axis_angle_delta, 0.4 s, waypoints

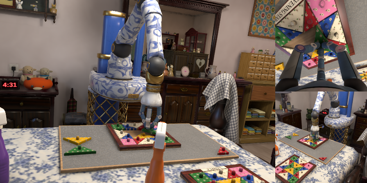R 491 18 59, 1 -1 -100, 88 48 0, 6, tips 0 -12 146, 9 5 146, -10 6 145. Base. Camera 1343 -388 388, -91 36 -20, 35 93 10

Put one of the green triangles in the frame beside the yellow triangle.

position: -0.2 0.1 -0.3; rotation: 0.00 0.00 -1.00 3.5; gripper: 0.0; thumb: 0.0 0.5 -0.2; index: -0.6 -0.4 -0.3; middle: 0.6 -0.3 -0.3
base: 0.0 0.0 0.0
